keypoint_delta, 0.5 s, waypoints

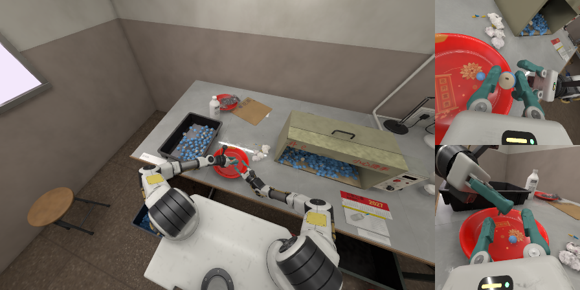R 141 814 451, -59 -6 80, 75 -39 53, 46. L 111 801 482, 85 44 27, 43 -30 -85, 22. Camera 1676, 0 80 60, 100 0 0

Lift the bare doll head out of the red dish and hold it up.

R495468517488539476481558495 L500500500491507519510494481
